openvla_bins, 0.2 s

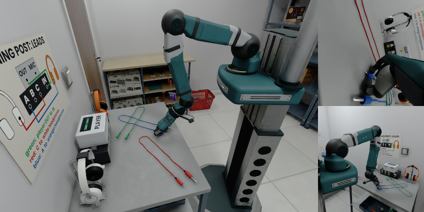R 6 148 910, -27 58 76, -76 36 -55, 7, tips 17 31 107, 18 63 108, 6 44 74. Base. Camera 594, -4 -86 -51

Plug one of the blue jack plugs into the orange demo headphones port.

128 128 128 109 160 128 22 128 126 128 128 128 128 128 128 128 128 128 128
